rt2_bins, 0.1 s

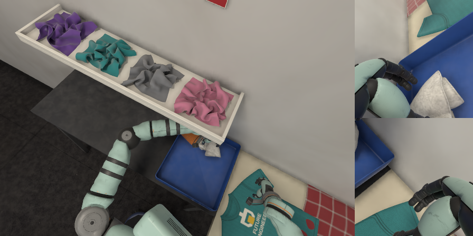R 531 -284 957, 0 0 -100, 100 -1 0, 43, tips 12 11 105, 17 67 105, 3 67 105. L 645 -35 901, 0 -2 -100, -38 93 -1, 57, tips 13 -5 105, 18 -75 106, 3 -74 105. Base. Camera 246 61 1776, 45 12 -89, 46 -88 12

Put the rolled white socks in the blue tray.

0 128 128 128 128 128 128 119 128 128 128 128 128 128 128 128 128 134 124 123 127 128 117 96 128 127 128 128 129 128 128 129 128 128 128 128
